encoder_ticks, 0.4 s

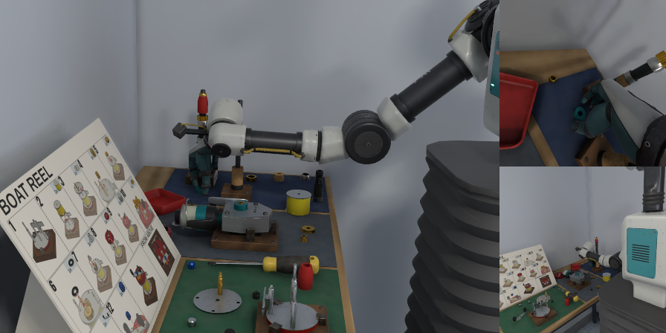R joints 41 7 53 -28 -75 66, 607 -389 817, 0 0 -100, 41 -91 0, 27, tips 14 18 124, 15 75 125, 6 44 74, -10 41 65, -22 39 59. Torso joints 346. Base. Camera 556 1045 1334, -5 -95 -31, -100 3 4
2517,2127,2645,1728,1200,2794,27,14,18,124,15,75,125,6,44,74,-10,41,65,-22,39,59,346,0,0,2048

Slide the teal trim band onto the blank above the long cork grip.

2515,2126,2647,1729,1199,2794,20,15,23,124,15,71,125,6,43,73,-10,41,65,-21,39,58,346,0,0,2048
